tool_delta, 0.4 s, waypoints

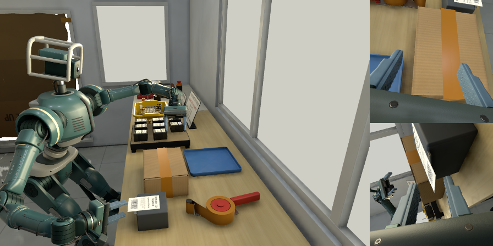R -224 603 717, 62 26 74, -17 97 -20, 36. L -49 472 1129, 2 63 -77, -100 1 -2, 78. Base. Camera 690, 0 36 93, 100 1 0

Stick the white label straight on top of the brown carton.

R500500523500500500500 L500500500501501499500 B500500500
